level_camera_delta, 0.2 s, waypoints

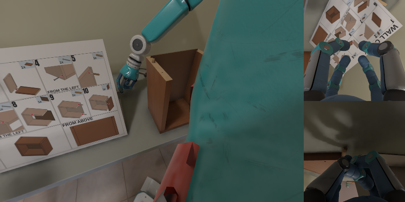R -138 334 410, -45 86 -23, -21 -35 -91, 0, tips 0 24 82, -13 0 99, 0 13 122, -14 0 123. L -379 12 -6, -11 82 57, -98 0 -18, 23, tips 0 18 123, 18 0 123, 0 -18 123, -18 0 123. Base. Head -60 45. Camera 353, 0 71 71, 100 0 0

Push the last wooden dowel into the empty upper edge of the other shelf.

R492501508501504497501t500499502i498500497m500500500r500500500 L500500500500500500501t500500500i500500500m500499500r500500500 B500500500 E501500
